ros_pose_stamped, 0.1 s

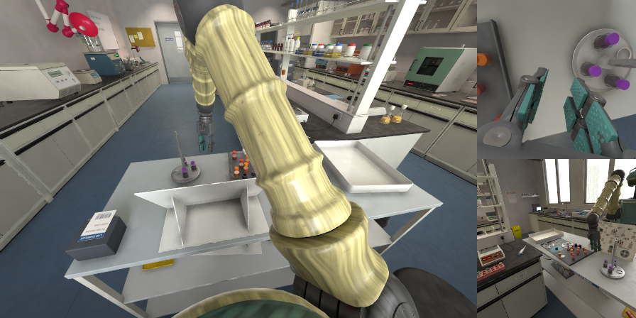R 796 -350 155, -8 14 -99, 83 56 1, 35. Base. Head -37 36. Camera 120 -53 608, 65 -49 -59, -60 -80 0
pose: {position: {x: 0.7958, y: -0.3498, z: 0.1552}, orientation: {x: -0.469, y: -0.879, z: -0.044, w: 0.072}}
gripper: {position: 0.0355}
base: {forward: 0.0000, left: 0.0000, turn_left: 0.000}
head: {pan: -0.646, tilt: 0.627}

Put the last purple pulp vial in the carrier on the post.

pose: {position: {x: 0.7567, y: -0.3821, z: 0.1455}, orientation: {x: -0.520, y: -0.853, z: -0.030, w: 0.049}}
base: {forward: 0.0001, left: 0.0000, turn_left: 0.000}
